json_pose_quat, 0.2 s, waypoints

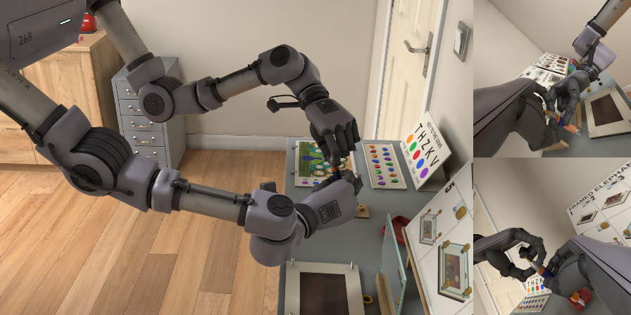R 640 72 192, -1 98 -19, 92 8 39, 8, tips 15 34 124, 21 58 125, 5 57 125, -12 43 56, -28 40 51. L 634 83 213, 34 -23 -91, -48 79 -38, 3, tips 16 -33 109, 22 -59 110, 5 -43 74, -11 -40 66, -27 -37 60. Base. Camera 703 -782 712, -27 83 -49, 96 29 -3
{"right": {"position": [0.640, 0.072, 0.192], "rotation": [0.349, -0.420, -0.648, -0.531], "gripper": 0.008, "thumb": [0.015, 0.034, 0.124], "index": [0.021, 0.058, 0.125], "middle": [0.005, 0.057, 0.125], "ring": [-0.012, 0.043, 0.056], "little": [-0.028, 0.040, 0.051]}, "left": {"position": [0.634, 0.083, 0.213], "rotation": [0.135, -0.279, 0.936, -0.165], "gripper": 0.003, "thumb": [0.016, -0.033, 0.109], "index": [0.022, -0.059, 0.110], "middle": [0.005, -0.043, 0.074], "ring": [-0.011, -0.040, 0.066], "little": [-0.027, -0.037, 0.060]}, "base": [0.000, 0.000, 0.000]}

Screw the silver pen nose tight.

{"right": {"position": [0.640, 0.073, 0.192], "rotation": [0.352, -0.417, -0.650, -0.529], "gripper": 0.000, "thumb": [0.021, 0.070, 0.106], "index": [0.020, 0.042, 0.118], "middle": [0.005, 0.037, 0.113], "ring": [-0.012, 0.042, 0.056], "little": [-0.027, 0.040, 0.051]}, "left": {"position": [0.634, 0.082, 0.214], "rotation": [0.172, -0.039, 0.976, -0.126], "gripper": 0.000, "thumb": [0.017, -0.038, 0.106], "index": [0.022, -0.054, 0.107], "middle": [0.005, -0.043, 0.071], "ring": [-0.011, -0.040, 0.063], "little": [-0.027, -0.037, 0.057]}}
